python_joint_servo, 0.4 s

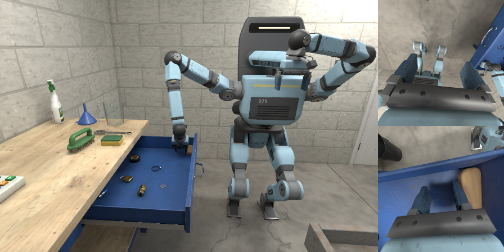R joints -35 128 -19 116 120 -54 12, 307 -568 30, -47 0 -88, 0 100 0, 50. L joints 124 0 -98 66 -56 97 -114, 578 -90 462, 0 0 -100, 0 -100 0, 94. Torso joints 171. Camera 1458 -435 616, -93 -7 -35, -7 100 0
right.servo_j([-0.609, 2.239, -0.325, 2.025, 2.087, -0.934, 0.210])
right.gripper.move(0.050)
left.servo_j([2.168, -0.004, -1.712, 1.145, -0.970, 1.696, -1.997])
left.gripper.move(0.094)
torso.move(0.171)

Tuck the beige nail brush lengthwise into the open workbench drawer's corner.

right.servo_j([-0.523, 2.270, -0.377, 2.038, 2.088, -0.957, 0.187])
left.servo_j([2.168, -0.003, -1.711, 1.146, -0.970, 1.695, -1.997])
